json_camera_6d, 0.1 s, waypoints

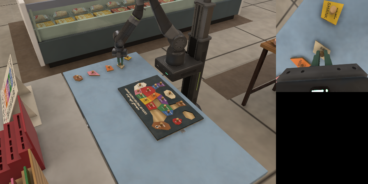R -136 -223 1713, 2 77 64, 99 7 -11, 13. Base. Camera 945, -1 -77 -64
{"arm": {"position": [-0.136, -0.223, 1.713], "rotation": [0.132, -0.634, 0.762, 0.991, 0.073, -0.112], "gripper": 0.013}, "base": [0.000, 0.000, 0.000]}

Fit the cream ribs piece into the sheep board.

{"arm": {"position": [-0.136, -0.227, 1.709], "rotation": [0.125, -0.634, 0.763, 0.992, 0.070, -0.105], "gripper": 0.000}, "base": [0.000, -0.001, 0.000]}
